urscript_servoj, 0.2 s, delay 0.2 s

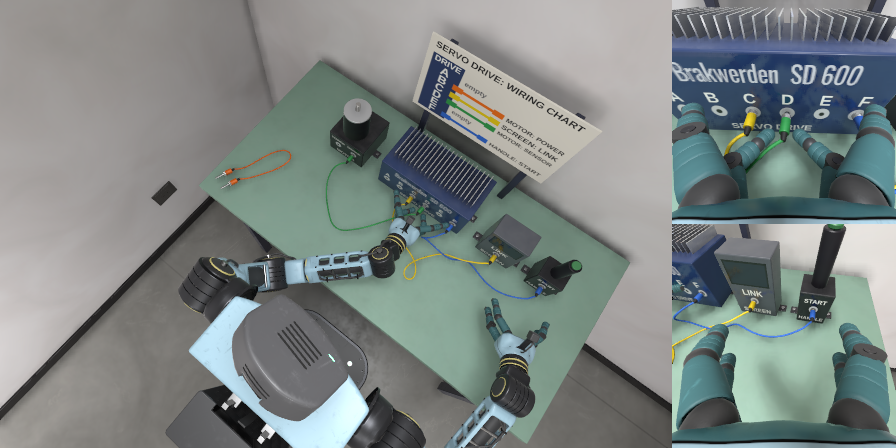R joints -19 32 28 131 53 -62 80, 480 -359 144, 83 19 -53, 22 -98 0, 112, tips 19 -66 131, 19 66 131, -19 66 131, -19 -66 131. L joints 19 0 -46 89 -45 -58 152, 598 3 68, 95 4 -31, 4 -100 0, 112, tips 19 86 120, 19 -86 120, -19 -18 131, -19 18 131. Torso joints 725. Base. Camera 128 -60 1187, 24 20 -95, 62 -78 0
servoj([-0.3368, 0.5546, 0.4964, 2.2850, 0.9189, -1.0754, 1.3941]) # right
rq_move(0) # right
set_thumb([0.019, -0.066, 0.131]) # right
set_index([0.019, 0.066, 0.131]) # right
set_middle([-0.019, 0.066, 0.131]) # right
set_ring([-0.019, -0.066, 0.131]) # right
servoj([0.3324, -0.0023, -0.8069, 1.5530, -0.7904, -1.0077, 2.6536]) # left
rq_move(0) # left
set_thumb([0.019, 0.086, 0.120]) # left
set_index([0.019, -0.086, 0.120]) # left
set_middle([-0.019, -0.018, 0.131]) # left
set_ring([-0.019, 0.018, 0.131]) # left
set_torso([0.725])
set_base([0.000, 0.000, 0.0000])

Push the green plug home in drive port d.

servoj([-0.3357, 0.5559, 0.4960, 2.2846, 0.9183, -1.0768, 1.3951]) # right
servoj([0.3248, 0.0044, -0.8123, 1.5649, -0.7935, -1.0128, 2.6573]) # left
set_thumb([0.019, 0.085, 0.121]) # left
set_middle([-0.019, -0.013, 0.130]) # left
set_ring([-0.019, 0.013, 0.131]) # left
